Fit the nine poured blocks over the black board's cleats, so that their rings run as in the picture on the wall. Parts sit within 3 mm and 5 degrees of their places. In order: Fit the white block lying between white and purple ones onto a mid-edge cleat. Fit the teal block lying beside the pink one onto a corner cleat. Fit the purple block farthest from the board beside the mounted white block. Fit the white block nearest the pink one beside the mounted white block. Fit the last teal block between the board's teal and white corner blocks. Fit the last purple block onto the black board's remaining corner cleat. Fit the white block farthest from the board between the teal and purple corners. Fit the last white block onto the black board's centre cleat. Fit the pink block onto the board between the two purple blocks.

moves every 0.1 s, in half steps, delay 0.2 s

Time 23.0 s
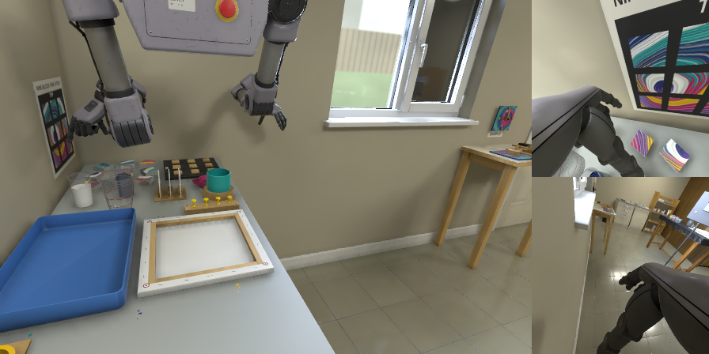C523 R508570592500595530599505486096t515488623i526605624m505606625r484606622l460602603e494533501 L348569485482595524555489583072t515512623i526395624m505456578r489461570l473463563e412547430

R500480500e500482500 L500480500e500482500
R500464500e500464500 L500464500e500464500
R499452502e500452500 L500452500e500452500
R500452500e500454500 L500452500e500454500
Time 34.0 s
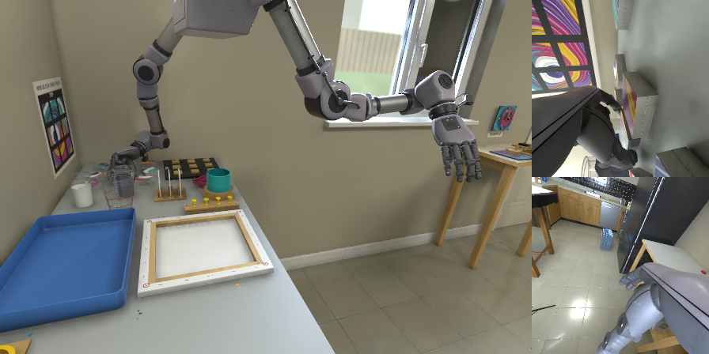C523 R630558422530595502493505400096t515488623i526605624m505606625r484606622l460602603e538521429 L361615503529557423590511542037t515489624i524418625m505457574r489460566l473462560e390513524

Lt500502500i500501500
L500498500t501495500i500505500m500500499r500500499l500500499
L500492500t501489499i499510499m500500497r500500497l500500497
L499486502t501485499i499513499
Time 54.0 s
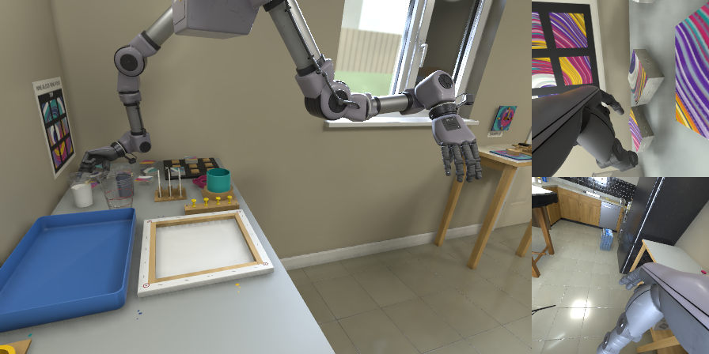C523 R630558422530595502493505400096t515488623i526605624m505606625r484606622l460602603e538521429 L340613487496557418599511503045t515494624i524413626m505456574r489460566l473462559e385508506

L500510500500500500500
L500502500
hold
hold
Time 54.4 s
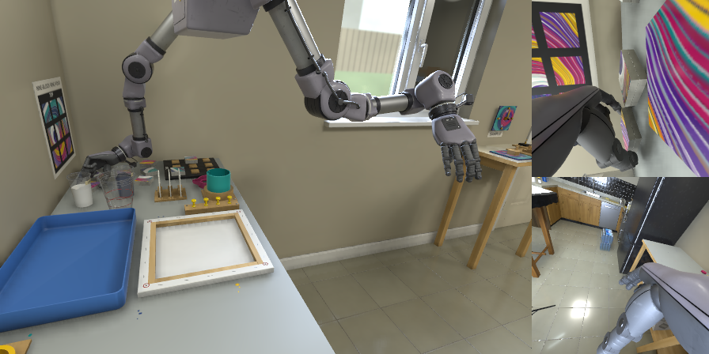C523 R630558422530595502493505400096t515488623i526605624m505606625r484606622l460602603e538521429 L340615487496557418599511503045t515494624i524413626m505456574r489460566l473462559e388512507

L500502500t500499500i500501500
Lt500495500i499504500
L500502500t500492500i499508500
L500502500t500490500i499510500
L500504500t500497500i500504500
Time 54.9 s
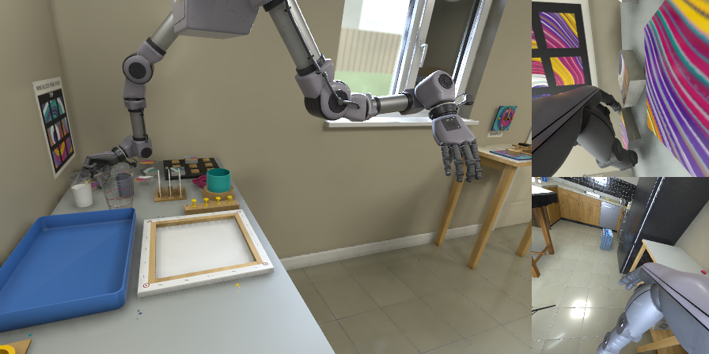C523 R630558422530595502493505400096t515488623i526605624m505606625r484606622l460602603e538521429 L340615487496557418599511503036t515489624i524419626m505456574r489460566l473462559e388512507

Lt501492500i500508499m500500497r500500498l500500498
L500498500t501487499i499513498r500500497
L500492500m500500497l500500497
L501486503t502485498i499514498m500500497r500500497
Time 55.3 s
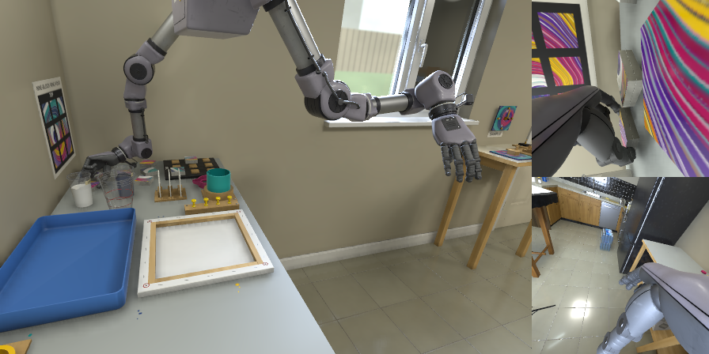C523 R630558422530595502493505400096t515488623i526605624m505606625r484606622l460602603e538521429 L340615487496557418599511503033t514487625i523421626m505456571r489460563l473462557e389512507

L504482506500502500500t502485498i499515498m500500497r500500497l500500498
L516472515500506500500m500500497l500500498
L530468529500510500500m500500497r500500497l500500498
L550468547498518499500
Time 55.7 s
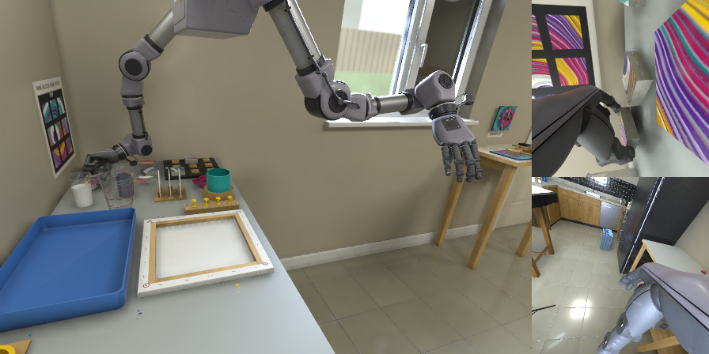C523 R630558422530595502493505400096t515488623i526605624m505606625r484606622l460602603e538521429 L341612488494557418599511501032t514486624i523421626m505456568r489460560l473462555e384507506

L565472564498524499500m500500497r500499497l500499498
L575478572498528499500
L578482575498530499500t503485498m500500497l500499498
L580488576498530499500m500499498r500499499
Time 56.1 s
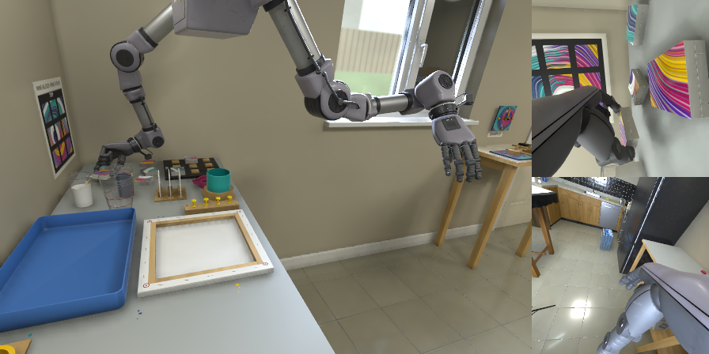C523 R630558422530595502493505400096t515488623i526605624m505606625r484606622l460602603e538521429 L353605500481557420598511485032t514486624i523421626m505456565r488459557l473461553e380503506

L582492577498532499500
L580494576498530499500r500499499l500499499
L581494574500530500500
L578496575500530500500
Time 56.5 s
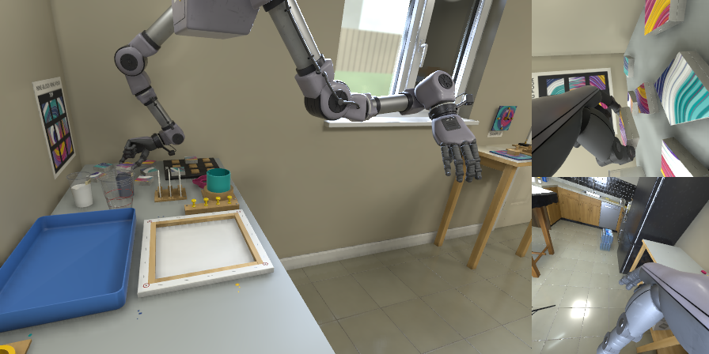C523 R630558422530595502493505400096t515488623i526605624m505606625r484606622l460602603e538521429 L369603515465556425593510464033t515486624i523421626m505455563r488458556l472461551e384508508

L577496573500528500500
L581498574502528501500
L579498573502526501500
L581500574500526500500
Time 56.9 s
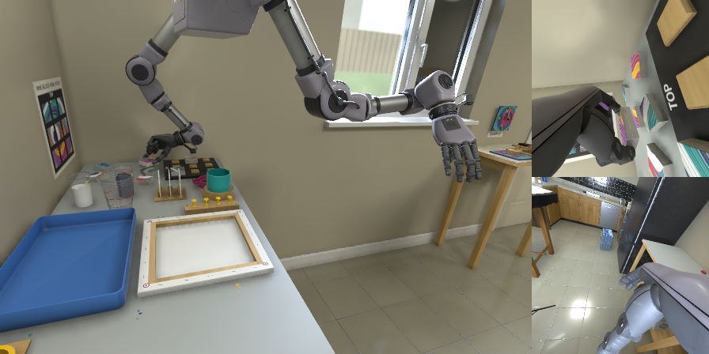C523 R630558422530595502493505400096t515488623i526605624m505606625r484606622l460602603e538521429 L386602533449557436582511444033t515486624i523421626m505455563r488458556l472460551e391515510

L577498573500526500500
L577500573503528499500
L578502571503528499500
L579504573500528500500
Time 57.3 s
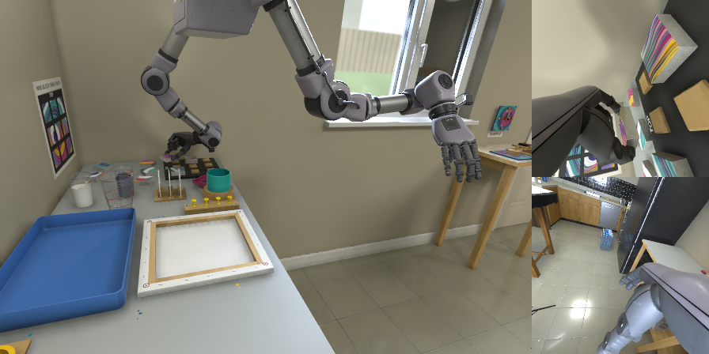C523 R630558422530595502493505400096t515488623i526605624m505606625r484606622l460602603e538521429 L400602546439557445572511432033t515486624i523421626m505455563r488458556l472460551e402523514

L577504573500526500500
L577504573500528500500
L578506571500528500500
L570508563500526500500
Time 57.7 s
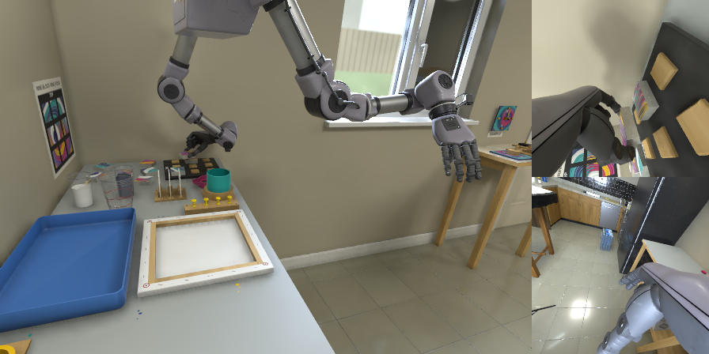C523 R630558422530595502493505400096t515488623i526605624m505606625r484606622l460602603e538521429 L418603564428557460555511417033t515486624i523421626m505455563r488458556l472460551e415529518

L559510557500524500500
L544514543500518500500
L532516529501512498500
L518512515501506498500
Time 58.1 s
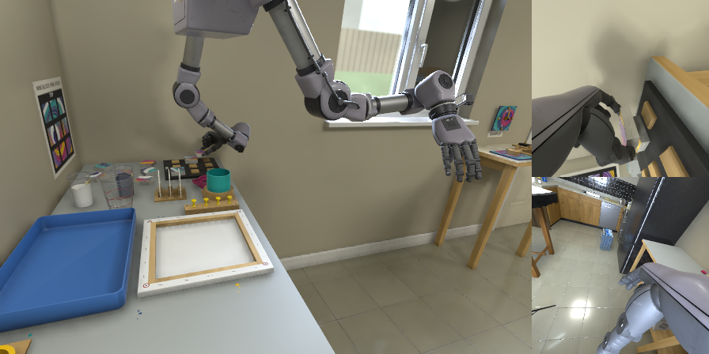C523 R630558422530595502493505400096t515488623i526605624m505606625r484606622l460602603e538521429 L429605574423557470543511411033t515486624i523421626m505455563r488458556l472460551e426533522

hold
hold
hold
hold
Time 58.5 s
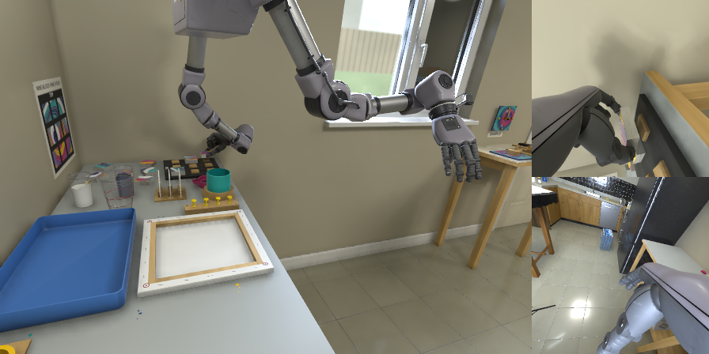C523 R630558422530595502493505400096t515488623i526605624m505606625r484606622l460602603e538521429 L431606576423557472541511409033t515486624i523421626m505455563r488458556l472460551e429533523

hold
L498510499
L498520499
L500524500
L500520500
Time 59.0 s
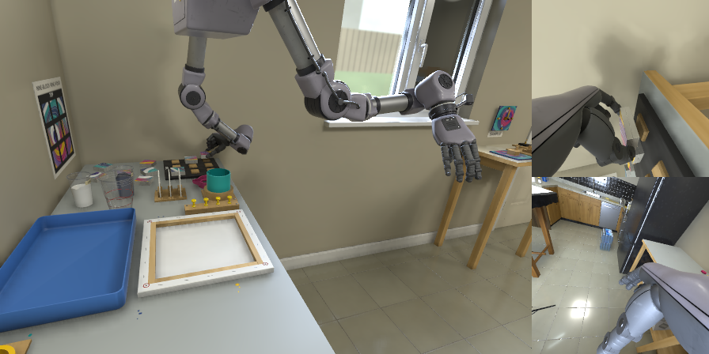C523 R630558422530595502493505400096t515488623i526605624m505606625r484606622l460602603e538521429 L431608576423557472541511409033t515486624i523421626m505455563r488458556l472460551e430533523

L500516500
L500512500
L500508500
hold
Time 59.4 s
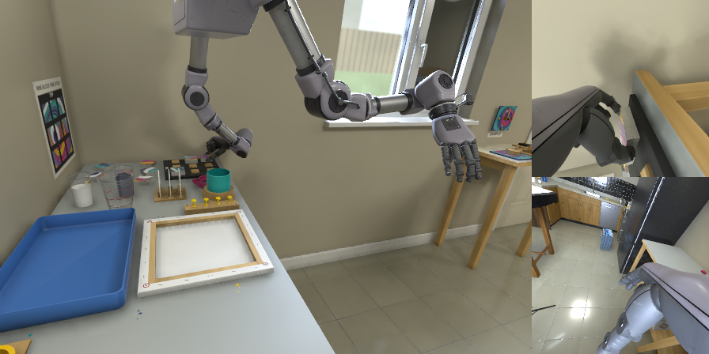C523 R630558422530595502493505400096t515488623i526605624m505606625r484606622l460602603e538521429 L430612576423557472541511409033t515486624i523421626m505455563r488458556l472460551e432534524

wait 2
Lt501493499i499508499
Lt500501500i500501500
Li500499500
hold
L500496500t501500500i500499500
L500490500t500501500i500499500
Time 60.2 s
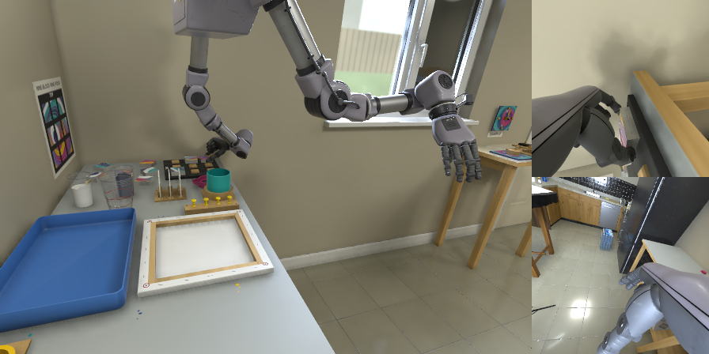C523 R630558422530595502493505400096t515488623i526605624m505606625r484606622l460602603e538521429 L431612576423557472541511409036t514488624i524419626m505455563r488458556l472460551e433534524

L499482497t500505500i500495500m500500501r500500501
L493474495500498500500t500506500i501494500m500501505r500501505l500501504
L480466484500494500500m500500506
L465462474500492500500i500498500m500500506r500501505l500501505
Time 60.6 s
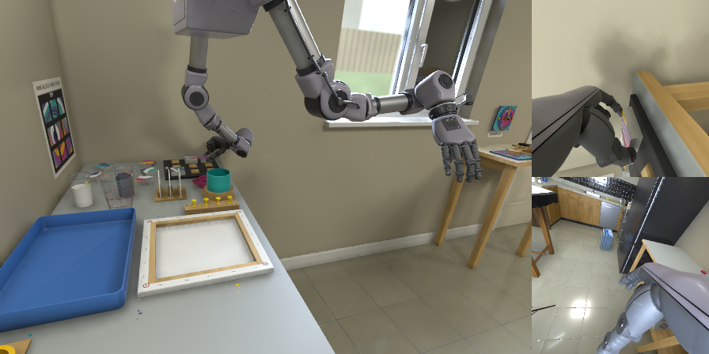C523 R630558422530595502493505400096t515488623i526605624m505606625r484606622l460602603e538521429 L431610575423557472541511410040t515491624i524416626m505455563r488458556l472460551e430533523

L446464458499488502500m500500506r500501505l500501504
L433470446501486503500m500501505r500501505l500501504
L425480439500484500500l500501503
L420486435500482500500
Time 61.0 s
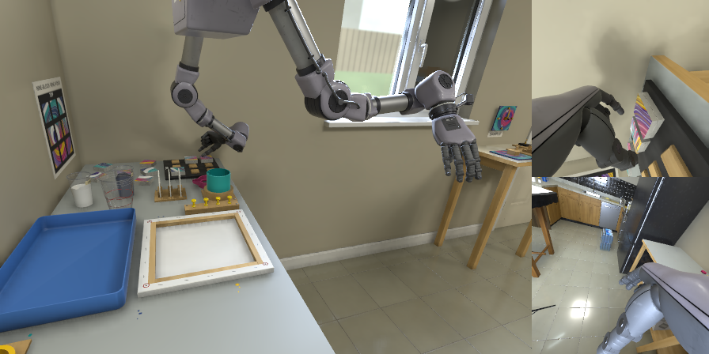C523 R630558422530595502493505400096t515488623i526605624m505606625r484606622l460602603e538521429 L422602569425557467547511412045t515494624i524413626m505456572r489460563l473462557e417530519

L421492437499482502500m500500501
L423496438499482502500
L423502438500482500500
L421504437500482500500
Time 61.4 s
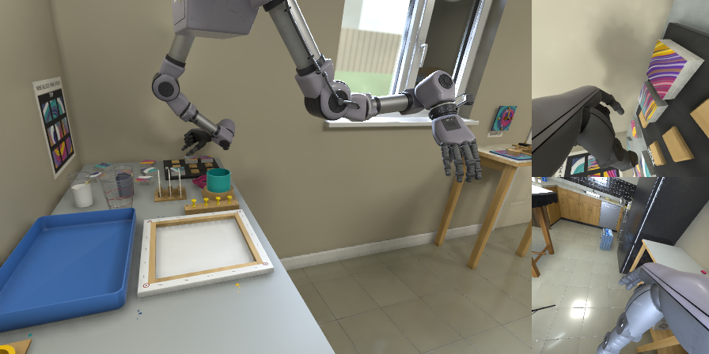C523 R630558422530595502493505400096t515488623i526605624m505606625r484606622l460602603e538521429 L406600556429557458557511419045t515494624i524413626m505457574r489460566l473462559e403524513

L422506436500482500500
L424510436500482500500
L428514442500484500500
L439516453500486500500
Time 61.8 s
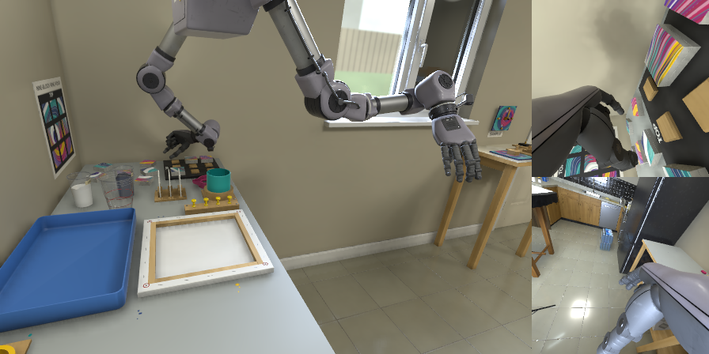C523 R630558422530595502493505400096t515488623i526605624m505606625r484606622l460602603e538521429 L388601541436558449568511428045t515494624i524413626m505457574r489460566l473462559e394517508

L455518466500490500500
L471518476500494500500
L484512485500496500500
hold
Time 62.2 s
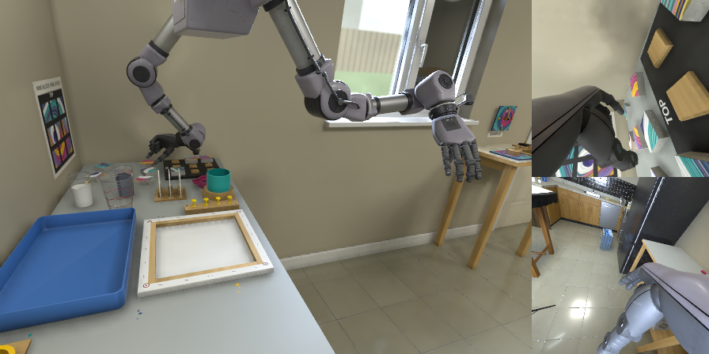C523 R630558422530595502493505400096t515488623i526605624m505606625r484606622l460602603e538521429 L378604533440557444573511433045t515494624i524413626m505457574r489460566l473462559e391515506

hold
hold
L501516503498500499500
L501534503
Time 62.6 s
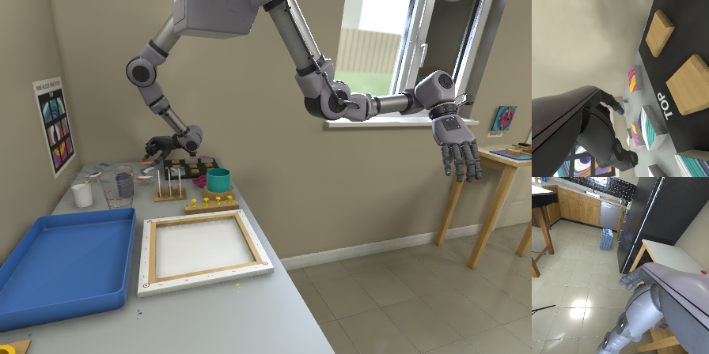C523 R630558422530595502493505400096t515488623i526605624m505606625r484606622l460602603e538521429 L378605532441558444574511434045t515494624i524413626m505457574r489460566l473462559e391514506

L503540503
L502536501
L500528500
L500520500
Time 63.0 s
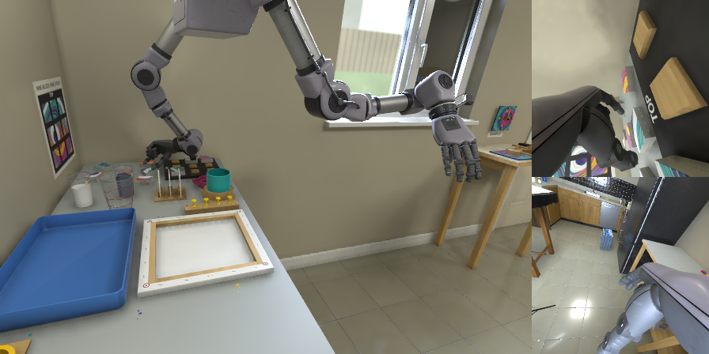C523 R630558422530595502493505400096t515488623i526605624m505606625r484606622l460602603e538521429 L378612533441557443574511434045t515494624i524413626m505457574r489460566l473462559e396519507

hold
hold
L501500498
hold
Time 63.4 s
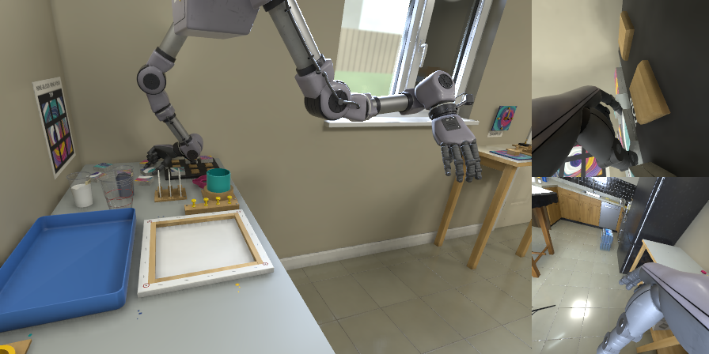C523 R630558422530595502493505400096t515488623i526605624m505606625r484606622l460602603e538521429 L378615533441557443574511434045t515494624i524413626m505457574r489460566l473462559e398520508

hold
hold
L500502500t500497500i500503500
Lt500494500i499506500
L500502500t500491500i499509500
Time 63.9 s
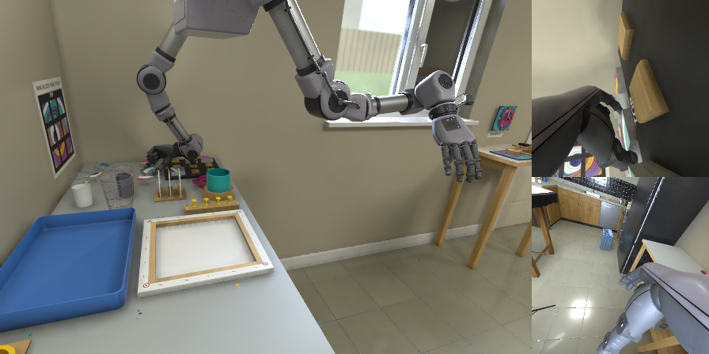C523 R630558422530595502493505400096t515488623i526605624m505606625r484606622l460602603e538521429 L378615532441557443574511434043t515493624i524414626m505457574r489460566l473462559e398520507

L499502502t500499500i500501500
L499504502t501495500i500505500m500500499r500500499l500500499
Lt501490499i499510498m500500497r500500497l500500497
L500498500t501486499i499514498
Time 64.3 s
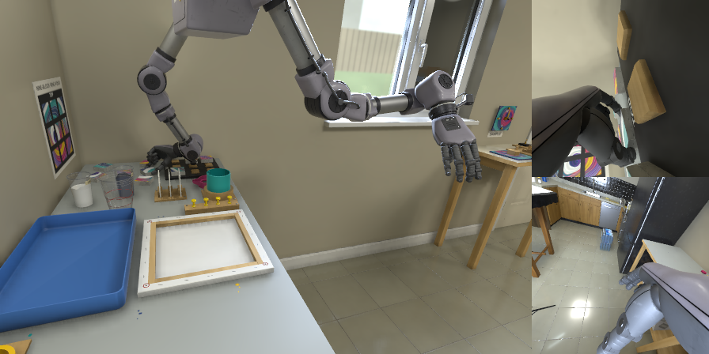C523 R630558422530595502493505400096t515488623i526605624m505606625r484606622l460602603e538521429 L378615533441557443574511434036t515489624i524419626m505457574r489460566l473462559e399521508

L500490500m500500497r500500497
L502480501t501485498i499514498m500500497r500500497l500500498
L503472503m500500497l500500498
L509460514500506500500t502485498m500500497r500500497l500500498
